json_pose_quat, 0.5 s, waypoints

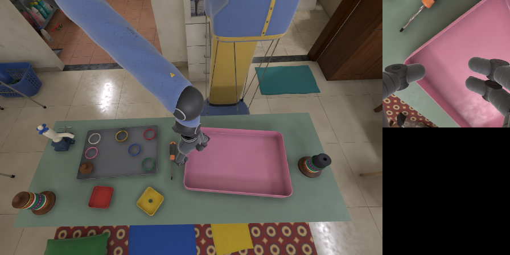R 731 -316 188, -1 2 -100, -71 70 2, 56, tips 0 -40 165, 15 39 166, -15 39 166. Base. Camera 997 -295 914, -48 -3 -88, 1 100 -4
{"arm": {"position": [0.731, -0.316, 0.188], "rotation": [0.000, -0.386, 0.923, 0.009], "gripper": 0.056, "thumb": [0.000, -0.040, 0.165], "index": [0.015, 0.039, 0.166], "middle": [-0.015, 0.039, 0.166]}, "base": [0.000, 0.000, 0.000]}

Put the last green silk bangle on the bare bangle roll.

{"arm": {"position": [0.725, -0.490, 0.159], "rotation": [-0.004, -0.497, 0.868, 0.004], "gripper": 0.057}}
